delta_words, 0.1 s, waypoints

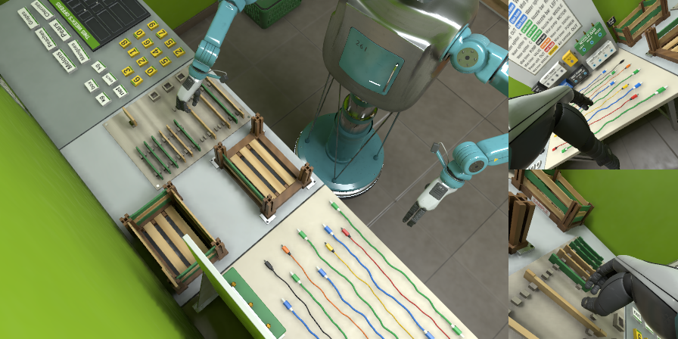R -221 1378 813, -2 100 -1, -76 -2 -65, 15, tips 15 32 124, 24 62 125, 7 62 125. L 494 1257 400, 0 100 0, 64 0 77, 96, tips 15 12 123, 21 -106 124, 4 -106 125. Base. Camera 1476, 0 92 38, 100 0 0

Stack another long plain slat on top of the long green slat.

R left 33 down 44 away 48 tipaway 1 tipright 1 close 1t500501500m500500500 L down 1 B500500500
